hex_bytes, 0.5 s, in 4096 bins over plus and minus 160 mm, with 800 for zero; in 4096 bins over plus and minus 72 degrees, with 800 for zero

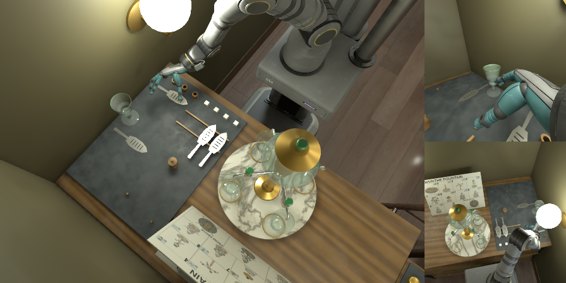R -159 914 504, -22 64 -73, -97 -11 20, 81, tips 13 -11 103, 19 86 105, 5 89 105. Base. Camera 1044, 0 94 34, 100 0 0

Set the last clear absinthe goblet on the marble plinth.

84893091D61D82A949018800800800800800800800800800800800800
